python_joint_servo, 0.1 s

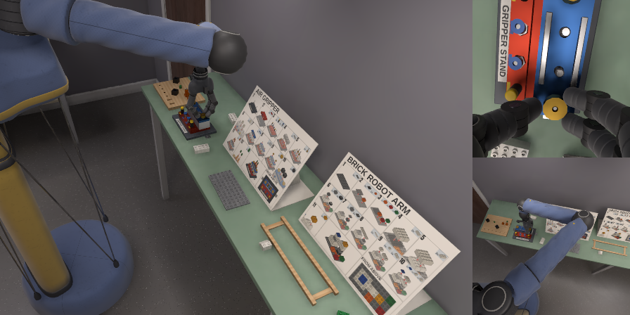R joints 78 51 -99 112 -76 -15 163, 642 -293 100, 0 0 -100, 97 -23 0, 21, tips 0 -21 176, 15 22 178, -15 22 178. Torso joints 913. Base. Camera -207 -1364 1004, 54 54 -65, 73 -69 4
arm.servo_j([1.357, 0.893, -1.729, 1.959, -1.321, -0.253, 2.844])
arm.gripper.move(0.021)
arm.move_thumb(0.000, -0.021, 0.176)
arm.move_index(0.015, 0.022, 0.178)
arm.move_middle(-0.015, 0.022, 0.178)
torso.move(0.913)
base.move(0.000, 0.000, 0.000)

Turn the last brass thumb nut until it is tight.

arm.gripper.move(0.024)
arm.move_thumb(0.000, -0.023, 0.176)
arm.move_index(0.015, 0.024, 0.178)
arm.move_middle(-0.015, 0.024, 0.178)
